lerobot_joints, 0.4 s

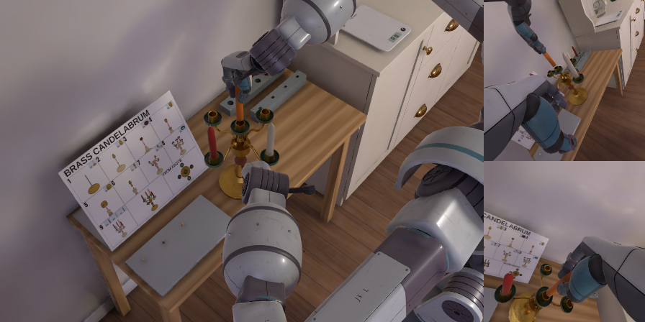R joints 112 17 -104 106 61 -87 108, 652 105 396, 0 -1 -100, 97 -26 0, 8, tips 22 43 153, 31 71 155, 6 71 154. L joints 47 93 -53 142 63 -43 24, 416 290 320, 0 0 -100, -82 57 0, 65, tips 22 -15 153, 30 -100 155, 5 -100 155. Torso joints 551. Base. Camera -68 888 1485, 41 -45 -79, -75 -67 -1
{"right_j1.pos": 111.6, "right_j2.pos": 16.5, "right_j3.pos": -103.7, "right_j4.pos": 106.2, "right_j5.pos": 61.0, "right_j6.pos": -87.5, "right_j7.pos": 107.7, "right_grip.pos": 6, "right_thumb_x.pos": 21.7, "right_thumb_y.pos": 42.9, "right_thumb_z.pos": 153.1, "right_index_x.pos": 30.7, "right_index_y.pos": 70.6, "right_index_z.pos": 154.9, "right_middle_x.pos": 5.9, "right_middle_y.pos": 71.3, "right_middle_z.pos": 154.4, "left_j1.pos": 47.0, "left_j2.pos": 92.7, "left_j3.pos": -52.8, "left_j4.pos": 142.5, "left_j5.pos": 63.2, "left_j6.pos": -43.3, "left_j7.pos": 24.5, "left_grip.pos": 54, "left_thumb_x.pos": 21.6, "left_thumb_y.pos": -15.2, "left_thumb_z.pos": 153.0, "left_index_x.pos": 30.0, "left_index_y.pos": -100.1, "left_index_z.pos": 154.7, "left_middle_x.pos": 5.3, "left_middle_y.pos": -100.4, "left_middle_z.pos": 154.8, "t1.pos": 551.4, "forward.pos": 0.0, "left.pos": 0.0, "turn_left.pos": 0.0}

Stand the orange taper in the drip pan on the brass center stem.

{"right_j1.pos": 111.0, "right_j2.pos": 16.5, "right_j3.pos": -104.1, "right_j4.pos": 107.1, "right_j5.pos": 59.4, "right_j6.pos": -87.5, "right_j7.pos": 109.0, "right_grip.pos": 0, "right_thumb_x.pos": 24.3, "right_thumb_y.pos": 57.8, "right_thumb_z.pos": 148.2, "right_index_x.pos": 29.7, "right_index_y.pos": 59.6, "right_index_z.pos": 150.9, "right_middle_x.pos": 5.9, "right_middle_y.pos": 66.8, "right_middle_z.pos": 152.4, "left_j1.pos": 47.0, "left_j2.pos": 92.6, "left_j3.pos": -52.8, "left_j4.pos": 142.5, "left_j5.pos": 63.2, "left_j6.pos": -43.4, "left_j7.pos": 24.5, "left_grip.pos": 54, "left_thumb_x.pos": 21.4, "left_thumb_y.pos": -15.0, "left_thumb_z.pos": 153.0, "left_index_x.pos": 29.9, "left_index_y.pos": -100.3, "left_index_z.pos": 154.7, "left_middle_x.pos": 5.3, "left_middle_y.pos": -100.4, "left_middle_z.pos": 154.7, "t1.pos": 551.4, "forward.pos": 0.1, "left.pos": -0.1, "turn_left.pos": 0.0}
